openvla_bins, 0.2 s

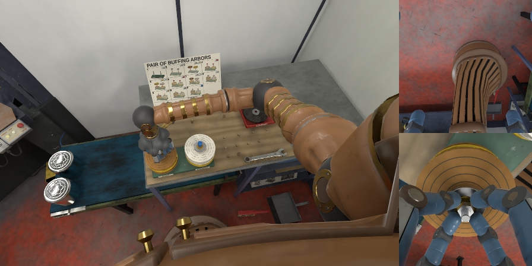R -184 87 902, 0 49 87, 6 87 -49, 24, tips 0 -22 178, 22 0 178, 0 22 178, -21 0 178. L -617 595 384, 0 50 87, -79 -53 30, 195, tips 0 110 179, 110 0 179, 0 -110 179, -110 0 179. Base. Head -17 60. Camera 989, 0 -50 -87

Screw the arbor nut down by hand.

128 128 128 128 89 58 33 128 128 128 128 128 128 128 128 128 128 128 128 128 128 128 128 128 128 255 128 128 128 128 128 128 128 128 128 128 128 128 128 128 128 128 128
